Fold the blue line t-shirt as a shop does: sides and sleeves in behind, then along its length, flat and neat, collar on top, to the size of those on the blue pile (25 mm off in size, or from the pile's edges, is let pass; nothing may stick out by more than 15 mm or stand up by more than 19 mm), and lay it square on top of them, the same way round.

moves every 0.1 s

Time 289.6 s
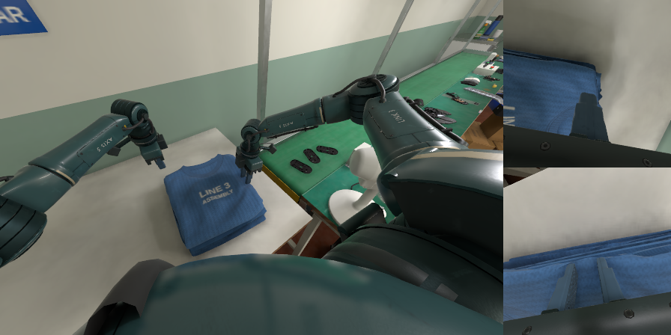C546 R493628356487599493551501414027e564540339 L421606353493599512450486586000e412554272 E470546

hold
hold
R501502499500500500503
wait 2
R500503500499500499497
R500503500499500499490
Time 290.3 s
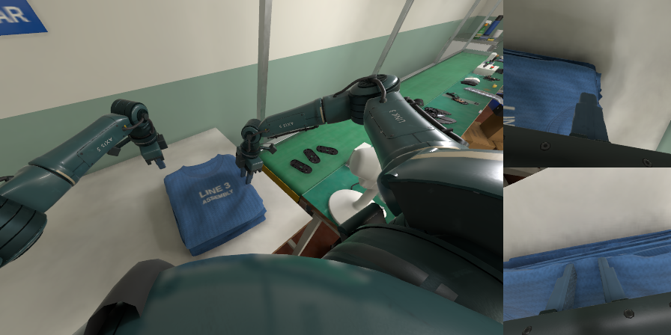C546 R493628356487599493551500414027e564540339 L421606353493599512450486586000e412554272 E470546

hold
R501502499500500500509
hold
hold
hold
hold
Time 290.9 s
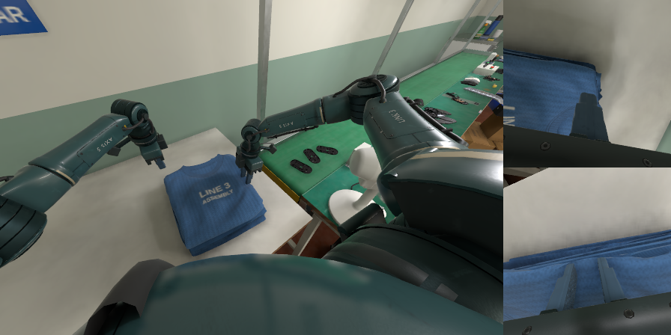C546 R493628356487599493551500414029e564540339 L421607353493599512450486586000e412554272 E470546

R500494499
R500486498
R500482498
R500482496
R501484485501500498500
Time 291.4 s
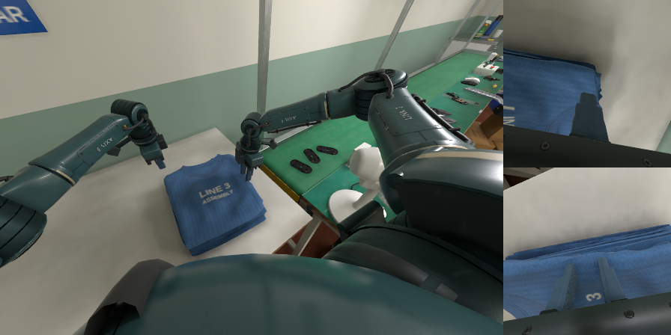C546 R493623355488599493551500414029e566537338 L421607353493599512450486586000e412554272 E470546

R501487474502500497500
R501494472502500497500
R501501477501500497500
R501506484501500497500
R500508490
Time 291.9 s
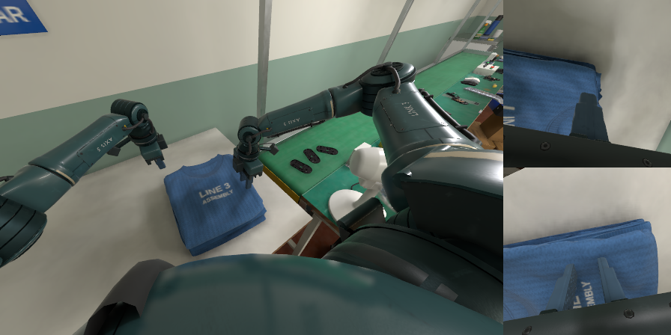C546 R494619342493600496550500414029e567534338 L421607353493599512450486586000e412554272 E470546

R500509494
R500509497e496501501
R500511499
R500511500
R500511500
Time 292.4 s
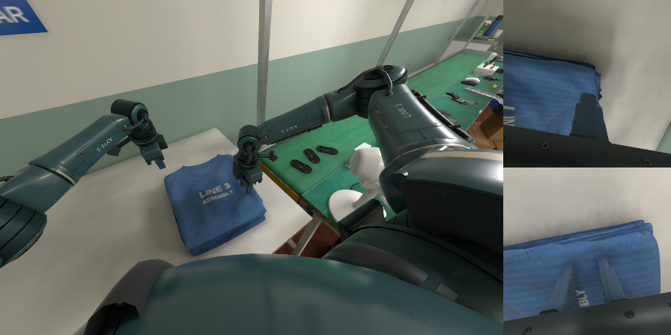C546 R494624341494600496550500414029e565536338 L421607353493599512450486586000e412554272 E470546

R500509500
R500508500
R500506499
hold
hold
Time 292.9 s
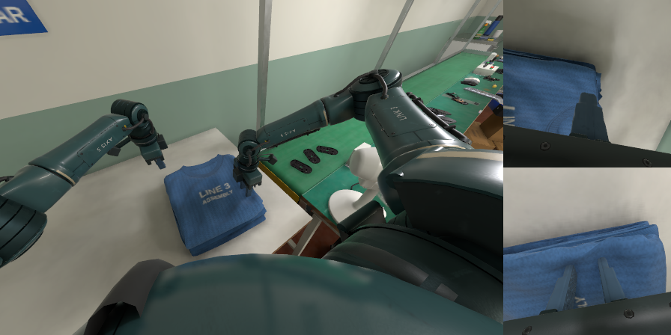C546 R494628341493600496551500414029e564537339 L421607353493599512450486586000e412554272 E470546

hold
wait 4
R500495500
R501488499
R501484499
R502483497
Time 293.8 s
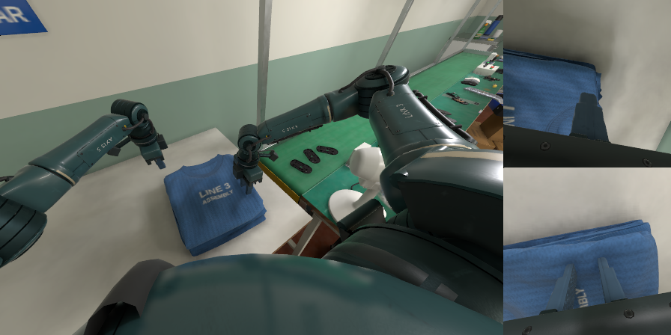C546 R494622340493600496551500414029e566535338 L421607353493599512450486586000e412554272 E470546

R509484488
R516487477
R517493476e517494494
R514501480
R510505485
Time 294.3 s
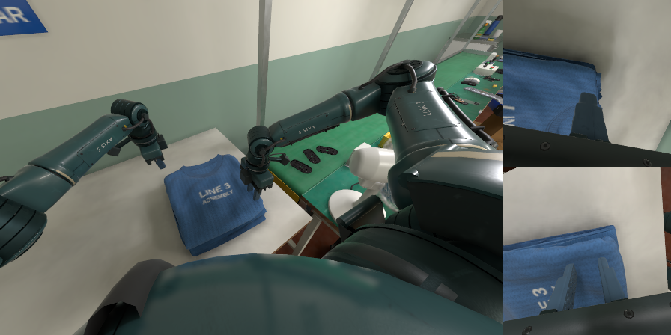C546 R502619330493600496550500414029e573533336 L421607353493599512450486586000e412554272 E470546

R508508489
R504509494
R501509498
R500511500
R500512500
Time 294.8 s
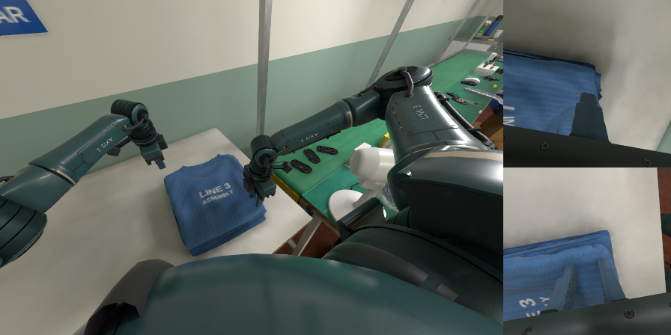C546 R503624328494600496550500414029e574535335 L421607353493599512450486586000e412554272 E470546

R500511500
R500510499
R500508500e499508501
R501506501e502510499 Le500500500
hold
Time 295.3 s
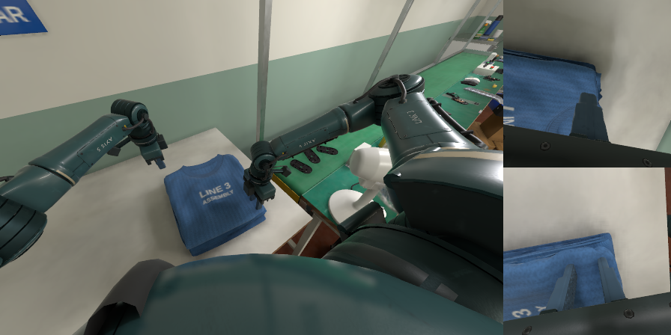C546 R503628328493600496551500414029e574539336 L421607353493599512450486586000e412554272 E470546

hold
R500502500
hold
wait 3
R501494500
R501486500
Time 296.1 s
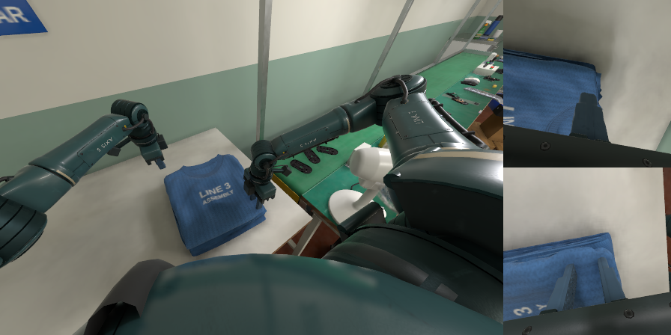C546 R503626328493600496551500414029e574539335 L421607353493599512450486586000e412554272 E470546

R500482500
R499481500501500499490
R500481499501500499490
R500482498501500498486
R500483497
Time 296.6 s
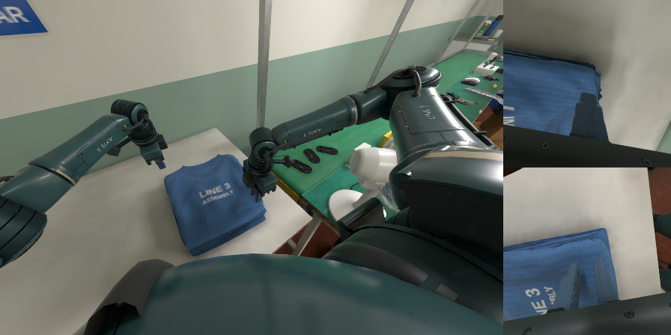C546 R503616327495600498551500414015e576535335 L421607353493599512450486586000e412554272 E470546

R499483496501500498489
R498483495501500498500
R498483494501500498493
R498483493501500498500
R498484493501500498500e494489501
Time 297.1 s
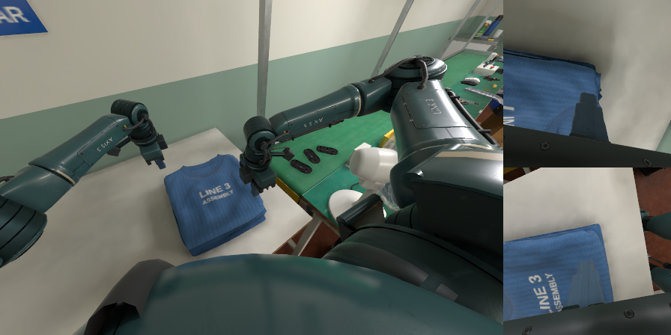C546 R502607324499600500551500414000e575531335 L421607353493599512450486586000e412554272 E470546

R499490496
R500497498500500499500
hold
hold
R494500510 L506500490
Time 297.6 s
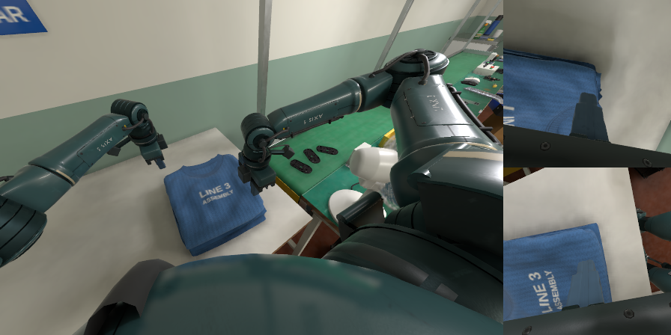C546 R502605323500600500550500414000e574529335 L421606353493599512450486586000e412554272 E470546

R489500520 L512499480
R487500523 L513499475
R487500523 L513499475
R487500523 L514499475
R487500523 L514500475499500500500
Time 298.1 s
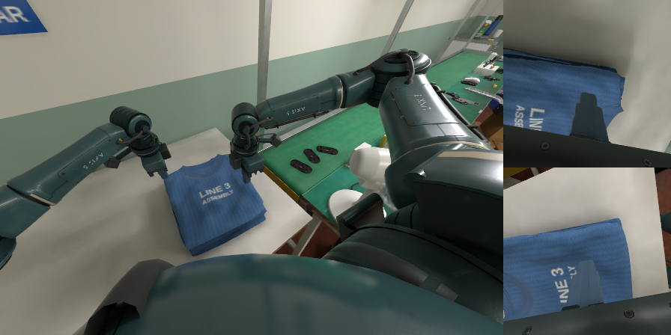C546 R496605335500600500550500414000e568529337 L428606341493599513451486586000e403558265 E470546

R487500523 L514499475
R487500523 L514499475
R487500523e486498503 L514499475
R488499522 L513499476
R492499514 L508499486500500500500
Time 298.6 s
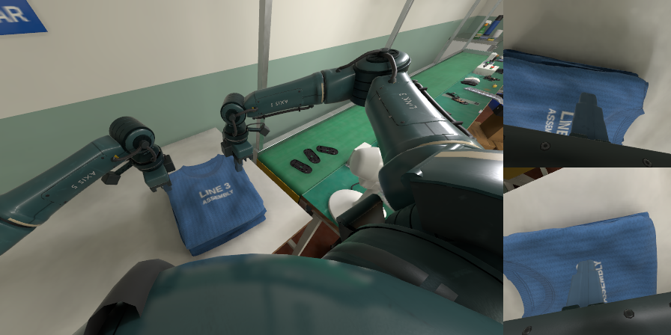C546 R488605348500600500550500414000e561529339 L436605326493599512451486586000e397562259 E470546

L503500495
hold
hold
R503502517501500499510 L498505512499500500500
R506504533501500498517 L496509524
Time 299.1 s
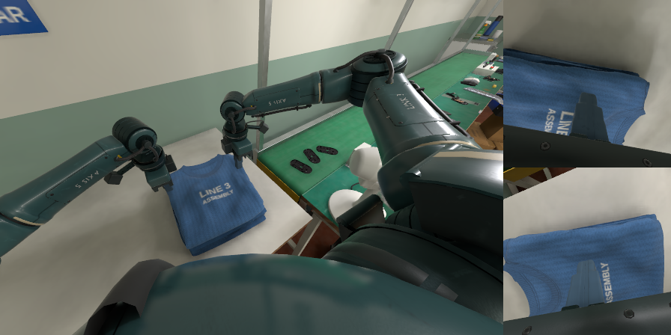C546 R489605353501600501550500414003e560530339 L436607329493599512451487586000e398562260 E470546

R506507538501500497500 L495512528499500499500
R505509536501500498518 L495512526
R504510533502500498500 L496512523500500500500
R503510530502500498508 L496512521499500500500
R502512527502500497500 L496513519
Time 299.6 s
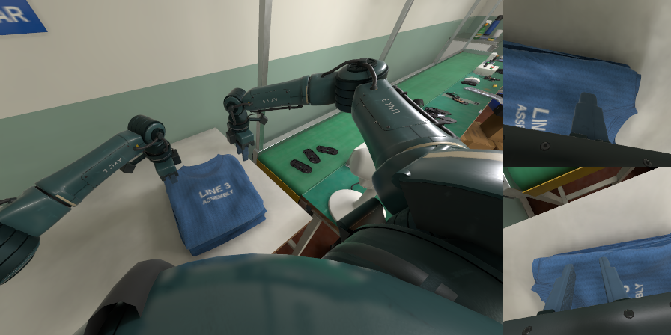C546 R491611371505600503551500414033e554533340 L433613342494599509450489586000e407561267 E470546

R501513525502500497508 L496514516
R500514521502500497500 L497514513500500499500
R499514519502500498500 L497514511
R497517517502500497500 L496516509500500500500
R496520515502500496500 L496517507
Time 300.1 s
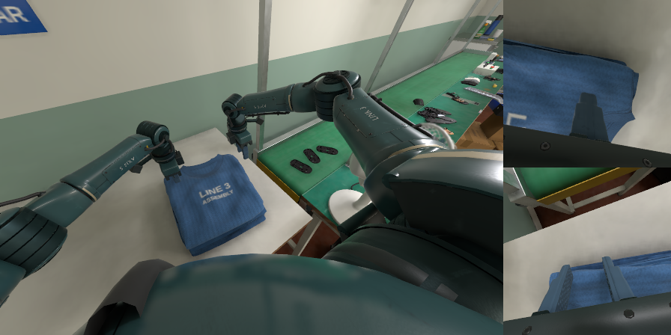C546 R490618381510599505551500414041e545538341 L431620348495599509450490586000e414562271 E470546

R496521511503500496500 L497516505
R497520509503500497500 L498515503
R498516505 L499512502
R497512501 L500508501
R496508498 L500504500
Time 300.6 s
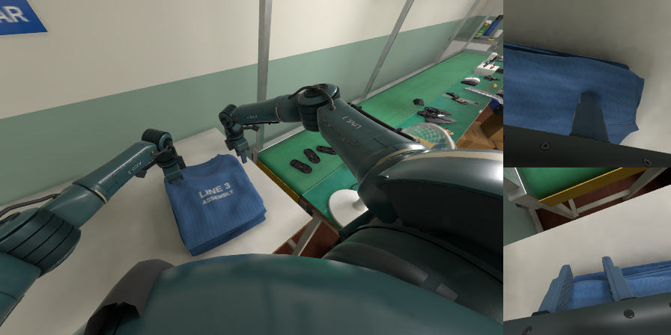C546 R488628385514599509551500414041e537545340 L430627350495599509450489586000e418564272 E470546

R496506497 L500503500
R496504497500500499500 L500503500
R495502497
R494500497
R493500497
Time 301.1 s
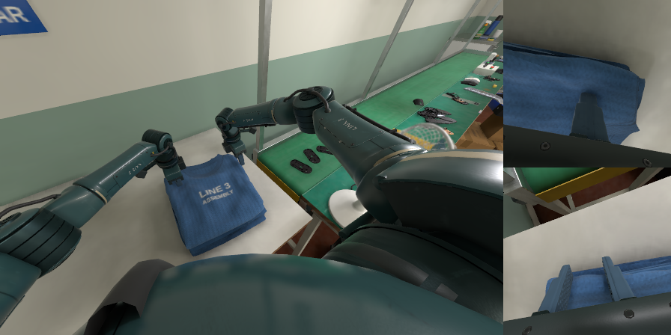C546 R486629383515598509551500414041e535546339 L430628350495599509450489586000e418564272 E470546

R493500497
R493501496
R493500496
R493500496
R494500497
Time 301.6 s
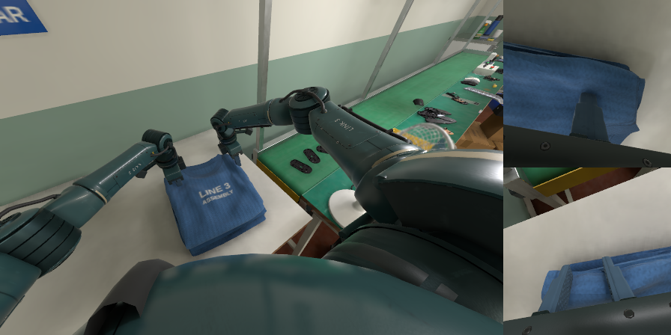C546 R482629381515598509551500414041e533546339 L430628350495599509450489586000e418564272 E470546

R495501497
R495501498
R496501498
hold
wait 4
R500500500
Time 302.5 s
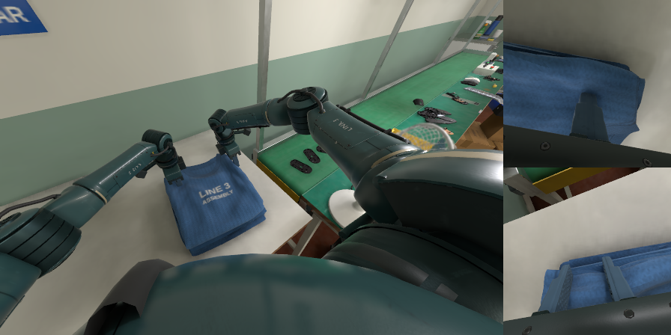C546 R481629380515598509551500414041e531546339 L430628350495599509450489586000e418564272 E470546

R500498500
R501496501
R502495502
R505496504
R508496506 L500501500
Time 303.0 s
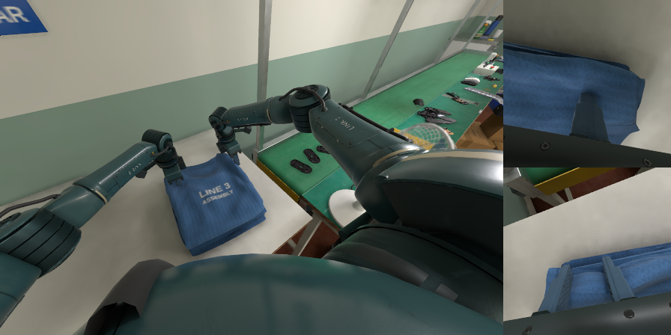C546 R482627381515598509551500414041e533545339 L430628350495599509450489586000e418564272 E470546

R510496506
R510495504 L500499500
R508490501499500502500 L500494500
R504483498498500504500e515486502 L500487500
R502478497498500504500 L500481500
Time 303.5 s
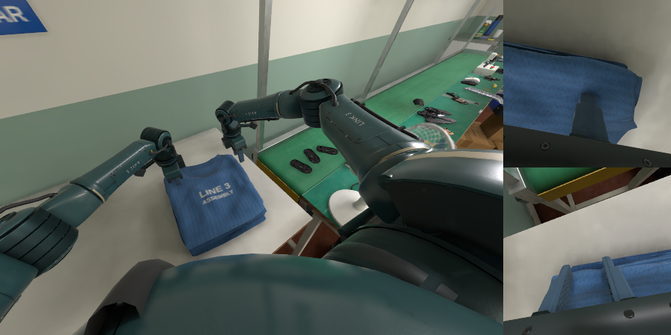C546 R486622382512599507551500414041e539541340 L430625350495599509450489586000e417563272 E470546

R501477496498500504490 L500478500
R499480496498500503500 L499480500
R497483495498500503483 L499481500
R493485492498500503500 L499482499501500500500
R490486490498500503488 L498483497501500501500
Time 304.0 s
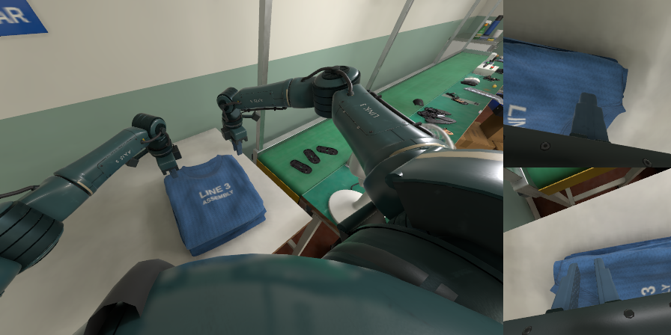C546 R485612379506600504551500414021e544536340 L430615350495599510450489586000e414559272 E470546

R487487487498500503500 L497484497501500501500
R485488484498500503488 L497485497
R483490483498500503500 L497486496501500500500
R482492483498500503500 L497487496
R488495489 L498492497
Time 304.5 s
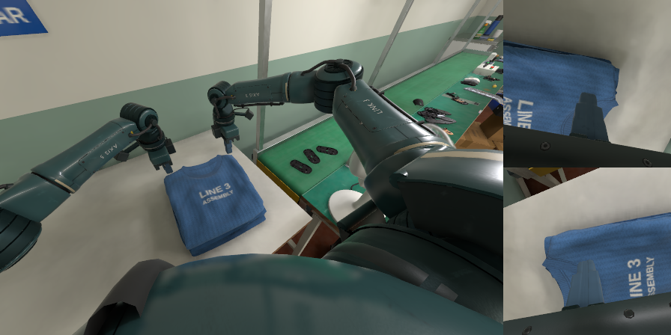C546 R476606371500600500551500414000e543533340 L428607348494599512450487586000e409556270 E470546

R496498496
L500500500500500501500
hold
hold
R499504501 L493502496499500500510
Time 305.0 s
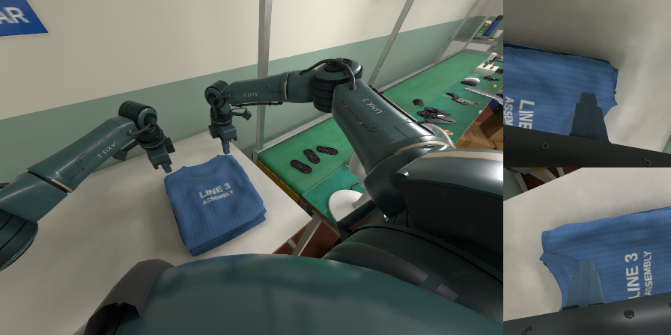C546 R475605370500600500551500414000e543533340 L428606347493599512451486586000e409556270 E470546

R499508502 L486504492497500500517
R498510502 L483506490496500500500
R498510502 L485507491495500501517
R499511502 L486509492495500501500
R499512502 L488510493496500501508
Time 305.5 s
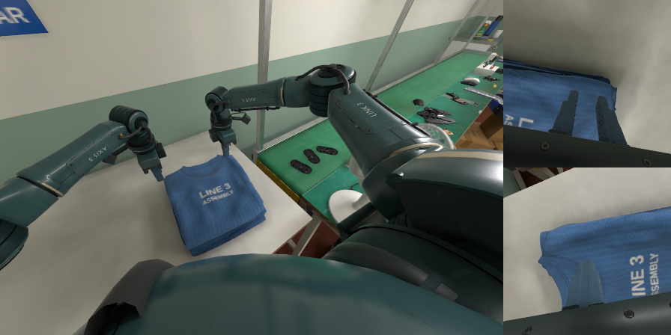C546 R475610371500600500551500414000e541536340 L421609343492600505451492587025e406557268 E470546

R498512502 L489512493496499501500
R498513502 L491513495496500501508
R499514502 L493514496496500501500
R499514503 L495515497496500501500
R498516503 L496518498496500502500
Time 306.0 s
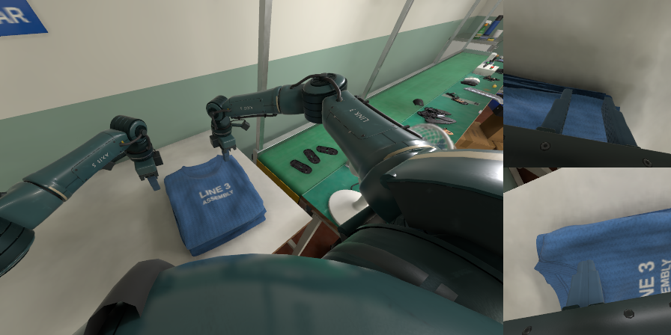C546 R474617372500600500551500414000e538540340 L416616340490599497450498587041e407559268 E470546

R498518502 L496521499497500503500
R499518502 L497521500498500504500
R499517502 L497520500498500504500
R499513501 L500517501
R500509500 L502512501
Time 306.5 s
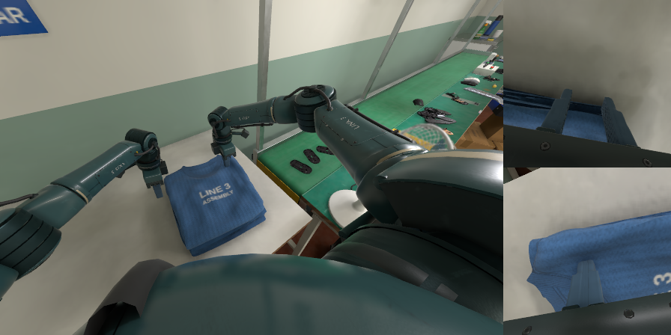C546 R473626373500600500551500414000e535545339 L415627340485599493450499587041e413562270 E470546

R500505500 L504508502500500501500
R500503500 L504505502
R500502500 L505503503
L505501503
L505501503
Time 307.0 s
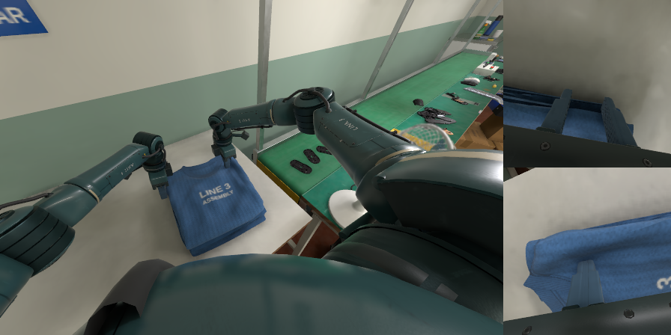C546 R473628373500600500551500414000e535546339 L417629341484598493450498587041e417562272 E470546

L506500503
L506500504
L506500504
L507500503
L507500503
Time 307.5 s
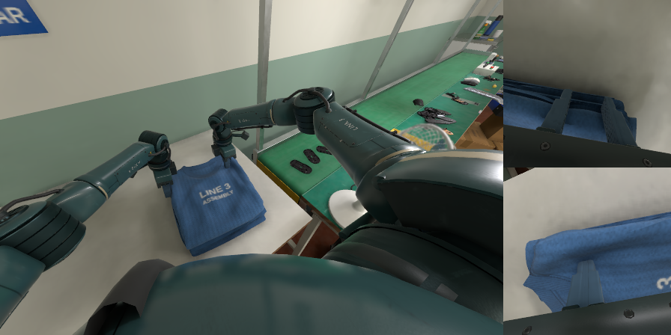C546 R473628373500600500551500414000e535546339 L420629343484598493450498587041e420562274 E470546

L505500503
L504500503
L504500502
L502500502
hold
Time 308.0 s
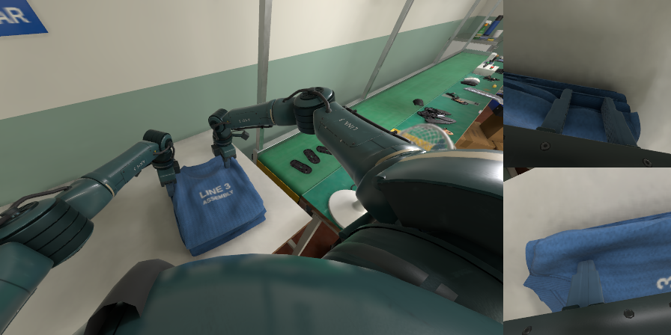C546 R473628373500600500551500414000e535546339 L422629344484598493450498587041e423562275 E470546

hold
hold
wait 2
L500499500
L500497500
L499495500
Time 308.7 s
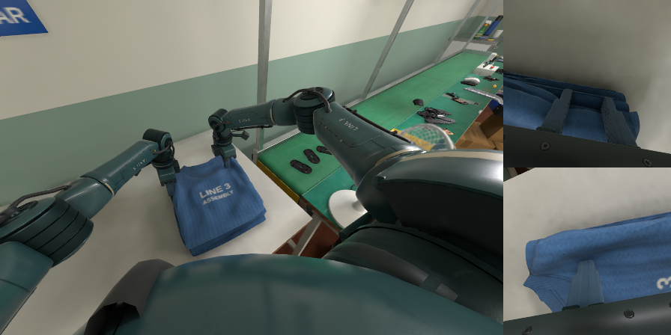C546 R473628373500600500551500414000e535546339 L422628344484598493451498587041e423561275 E470546

L498495499
L495496497
R500500500 L491496495
R500499500 L490496494
R500498500 L490495494
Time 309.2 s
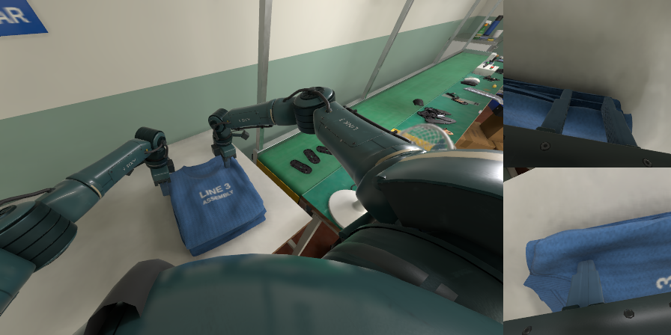C546 R473628373500600500551500414000e535546339 L419626342484598493450498587041e418561273 E470546

R500493499 L494490496501500498500
R501487499 L498483498502500496500
R501481498 L501479498502500496500
R501478497 L502478498502500496490
R502480497 L503480499503500497500
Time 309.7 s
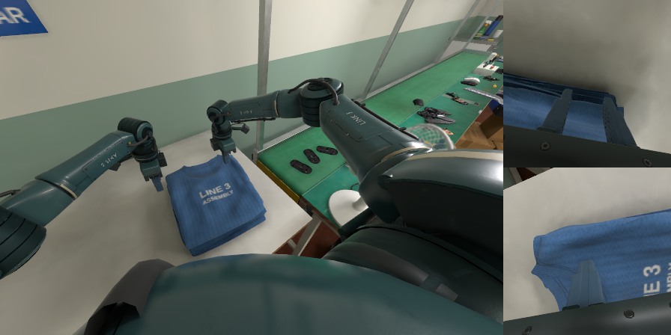C546 R474620372500600500551500414000e538542340 L418618341489599496450498587041e410559270 E470546

R503482496 L505483501505500498480
R504483495 L508485503505500499500
R504483494 L510486504505500499488
R505484492 L513487505505500499500e499502499
R506485492e510488500 L516488506505500499488
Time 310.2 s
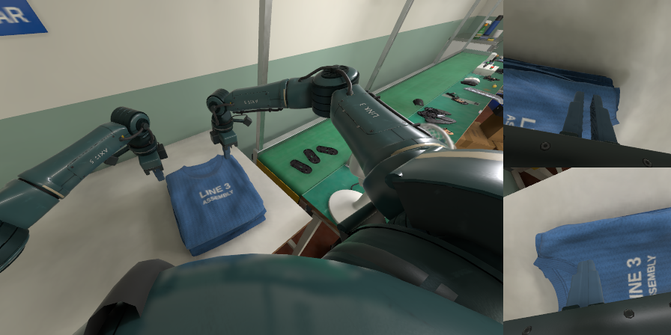C546 R476610369500600500551500414000e543536340 L424608343492600506450491586006e406557268 E470546

R506486491e509488500 L519490507505500499500
R506487491e511489499 L518492508505500499500
R504492494 L512496505
L504499502501500500500
R500500500 L500500500
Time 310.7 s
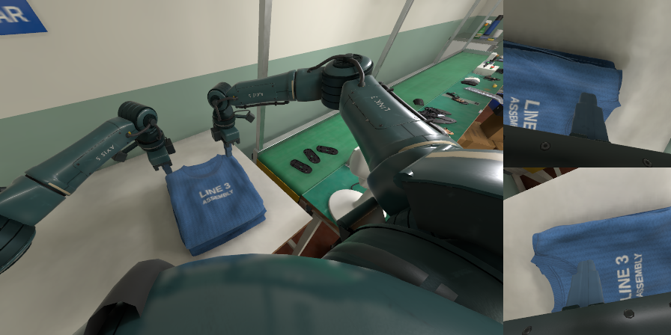C546 R478605366500600500551500414000e547531340 L430605345493599512450486586000e408557269 E470546

hold
R501500498 L501500498
R506500490 L506500490
R510500482 L510500481
R512500477 L512500476
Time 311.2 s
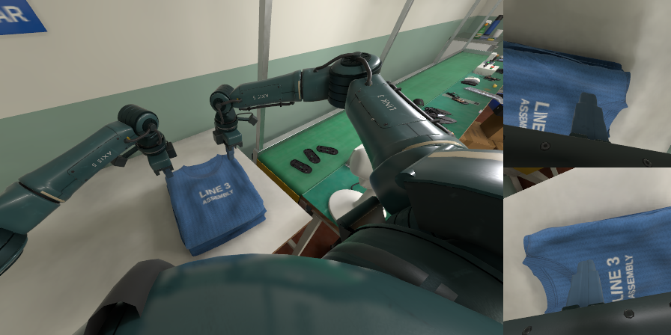C546 R481605360500600500551500414000e550531340 L433605340493599512450486586000e405559267 E470546

R513500477 L513500476
R513500477 L514500477
R513500477 L514500476500500500500
R513500477 L514500476
R513500477500500500500 L513500476
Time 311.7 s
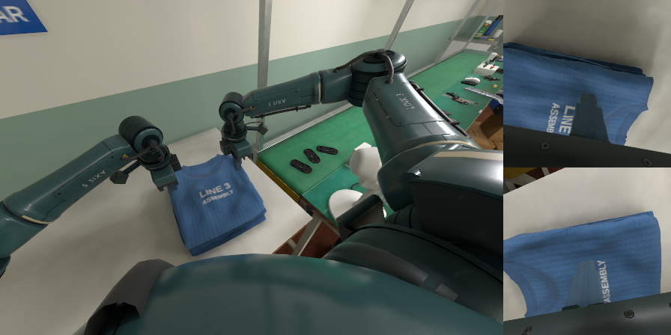C546 R487605349500600500551500414000e559529339 L440605328493599512450486586000e400562261 E470546

R513500477 L513500477
R512500479 L512500478
R508500487 L508501486
hold
L500500500
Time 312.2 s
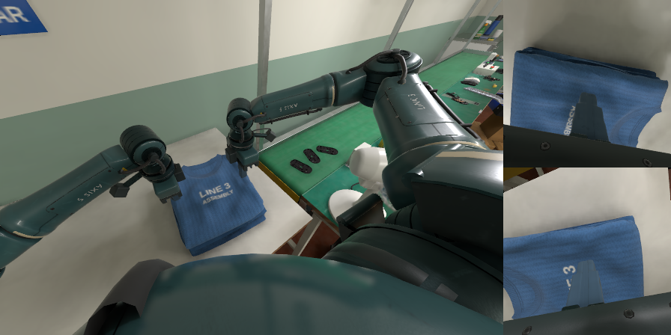C546 R492605341500600500550500414000e565529338 L444605319493599512450486586000e398565258 E470546

hold
hold
hold
R503505500500500501510 L491505513499500499510
R506510500500500501508 L482511525498500497512
R507512501 L480513529498501497500
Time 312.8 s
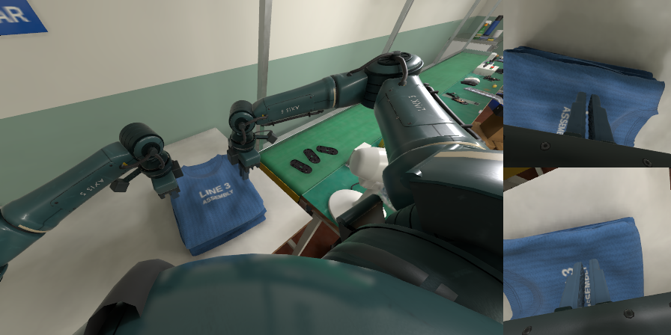C546 R494607341499600500551500414009e566530338 L441607324495599510450489586010e399564259 E470546

R506511502499500501500 L482512527499501497508
R506511501499500501503e504502499 L484512524499500497500
R506511500499500501505 L485512521498500496506
R504510500 L488511519498501496500
R504511500 L490511516499500497505
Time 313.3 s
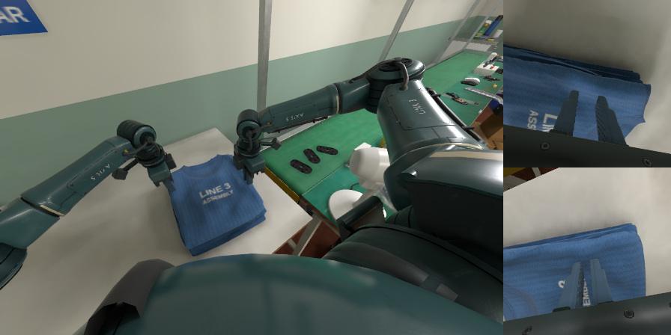C546 R497613341498600498551500414011e569533337 L432613336501600507450495586024e404564264 E470546

R503510500500500501500 L492511513499500497500
R502510499 L493511511499500497500
R502510499 L495510509
R501510500500500500503 L496510507
R501509499 L497510505
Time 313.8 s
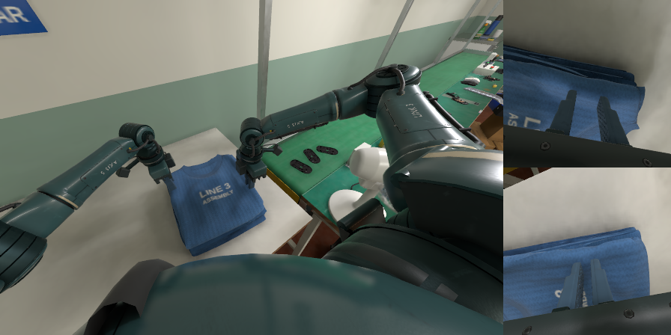C546 R498619341497600498551500414014e569535337 L428620343505600505450498586029e408564267 E470546

R501509499 L498510503
R500509500 L499509502500500500500
R500508500 L500508501
R500508500 L500507500
R500509500500500500497 L500507500
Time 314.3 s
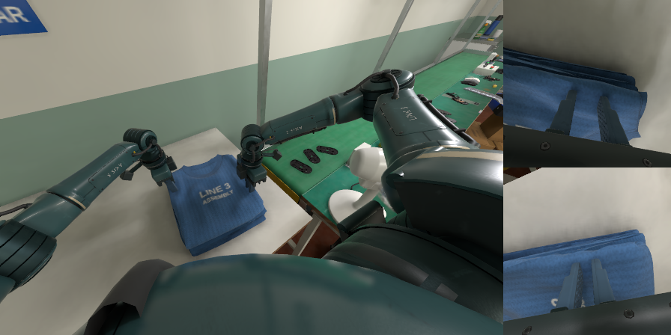C546 R498623341497600498551500414014e568537337 L428624344505600505450498587029e410565267 E470546

R500509500 L500506500
R500508500 L500506500
R500508500 L500505500
R500508500 L500504500
hold
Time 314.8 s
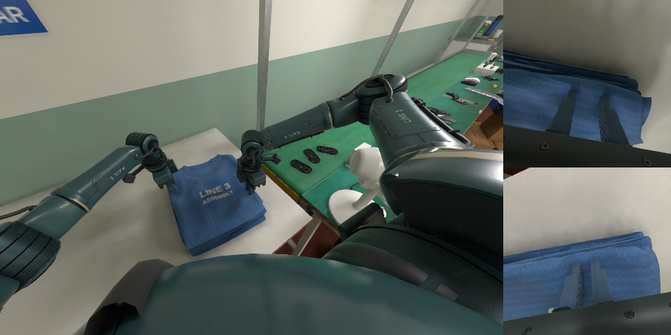C546 R498628341497600498551500414011e567539338 L428627344505600505450498587029e411566267 E470546

R501502500500500500503
R501502500 L500501500
hold
R500502500500500500497
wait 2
R501502500500500500496
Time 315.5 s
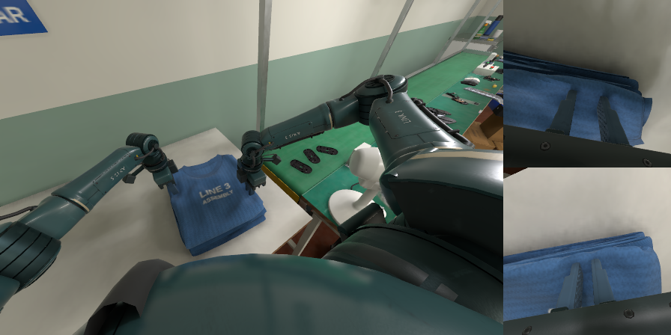C546 R498628341496600499551501414014e567540338 L428627344505600505450498587029e411566268 E470546

R501502500500500499509
hold
hold
hold
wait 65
R500493500 L500493500
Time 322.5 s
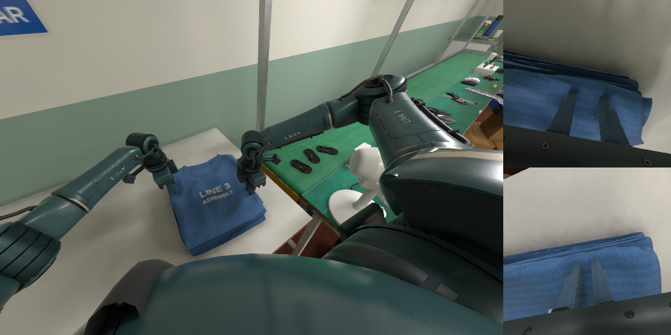C546 R498628341497600499551500414012e567539338 L428627344505600505450498587029e411566267 E470546

R500484500 L500486500
R499480500 L500482501
R499480500e502488499 L500482500
R498481502 L500482500501500502500
R496482502 L500483501502500503500
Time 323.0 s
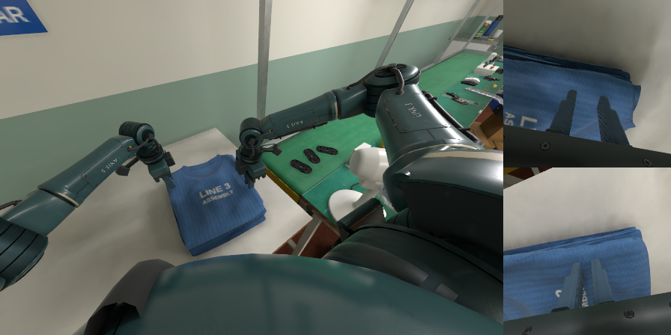C546 R497617341497600499551500414013e569535337 L428618344503600506450496586029e409563267 E470546

R494483504500500499500 L501483501502500504500
R491483506 L501483500502500504500
R489483507501500499500 L502484501502500504500
R487483509501500499500 L503484501502500504500
R486485510 L505484500502500504500
